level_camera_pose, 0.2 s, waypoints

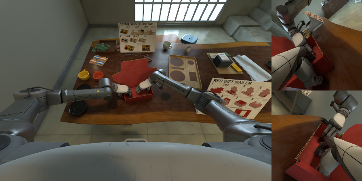R 65 738 453, -2 100 7, -98 -1 -21, 49, tips 13 19 134, 25 84 135, 6 84 136, -12 84 132. L -82 719 408, 5 99 10, -97 7 -22, 33, tips 14 -23 133, 25 -72 135, 7 -72 135, -11 -70 132. Base. Head 0 57. Camera 756, 0 84 54, 100 0 0
R516684363498600507402499479049t500500500i500500500m500500500r500500500 L479680352505599510403507478033t500500500i500500500m500500500r500500500 B500500500 E500500

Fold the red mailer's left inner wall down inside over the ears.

R517687363499600507402500481054t500499501i500505501r500501500 L478680352500600509403502477024t500494500i500505500m500504500r500504500 E501500
